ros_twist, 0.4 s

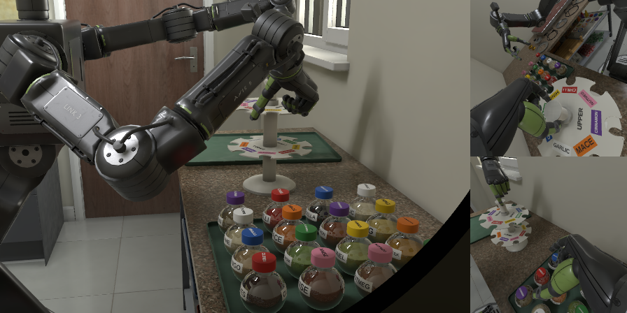R 501 -224 295, -25 52 -82, 91 42 -1, 59, tips 15 -4 125, 15 97 125, 6 44 74, -10 40 66, -21 39 59. L 581 135 307, 1 0 -100, 33 94 0, 27, tips 18 -17 124, 17 -73 126, 6 -45 62, -10 -42 56, -22 -42 51. Base. Camera 264 -1141 489, 16 94 -29, 99 -17 0

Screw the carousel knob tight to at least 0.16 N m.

right_twist: {linear: {x: -0.001, y: 0.002, z: 0.001}, angular: {x: 0.00, y: 0.00, z: 0.00}}
right_gripper: {position: 0.059}
right_thumb: {thumb_x: 0.000, thumb_y: 0.000, thumb_z: 0.000}
right_index: {index_x: 0.000, index_y: 0.000, index_z: 0.000}
right_middle: {middle_x: 0.000, middle_y: 0.000, middle_z: 0.000}
right_ring: {ring_x: 0.000, ring_y: 0.000, ring_z: 0.000}
right_little: {little_x: 0.000, little_y: 0.000, little_z: 0.000}
left_twist: {linear: {x: 0.001, y: 0.003, z: 0.001}, angular: {x: 0.00, y: 0.00, z: 1.45}}
left_gripper: {position: 0.042}
left_thumb: {thumb_x: -0.008, thumb_y: 0.022, thumb_z: 0.000}
left_index: {index_x: -0.004, index_y: -0.024, index_z: 0.001}
left_middle: {middle_x: 0.000, middle_y: -0.001, middle_z: 0.016}
left_ring: {ring_x: 0.000, ring_y: 0.001, ring_z: 0.015}
left_little: {little_x: -0.001, little_y: 0.002, little_z: 0.010}
cmd_vel: {linear: {x: 0.000, y: 0.000}, angular: {z: 0.000}}
